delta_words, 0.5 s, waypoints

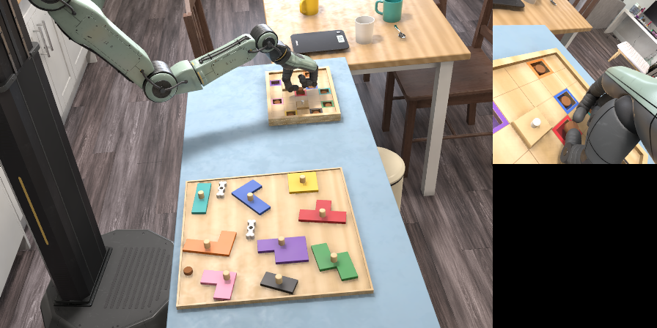R 94 1014 1678, 1 100 1, 93 -2 36, 4, tips 22 38 129, 24 70 130, 8 53 85, -13 49 76. Base. Camera 1848, -5 61 79, 100 9 0

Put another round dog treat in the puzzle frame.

R right 1 down 7 near 2 tipaway 0 close 2t499501499i500498499m500500500r500500500
